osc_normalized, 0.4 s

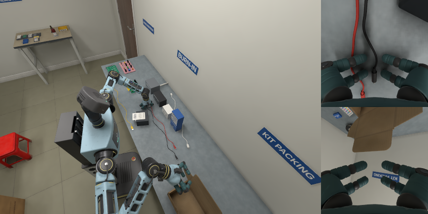R 463 -388 393, 77 -28 -58, 24 96 -14, 25, tips 19 -20 109, 19 20 109, -19 20 109, -19 -20 109. L 378 411 -8, 1 0 -100, -97 -24 -1, 25, tips 19 21 109, 19 -21 109, -19 -21 109, -19 20 109. Base. Camera 279 -507 1146, 16 61 -78, 97 -23 2

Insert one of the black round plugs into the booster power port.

[-0.002, -0.002, 0.000, 0.000, 0.000, 0.000, 0.55, 0.000, 0.000, 0.000, 0.000, 0.000, 0.000, 0.000, 0.000, 0.000, 0.000, 0.000, 0.000, 0.006, 0.001, -0.002, 0.000, 0.000, 0.000, 0.70, 0.000, -0.026, 0.000, 0.000, 0.032, 0.003, 0.000, 0.032, 0.003, 0.000, -0.030, 0.002, 0.000, 0.000, 0.000]
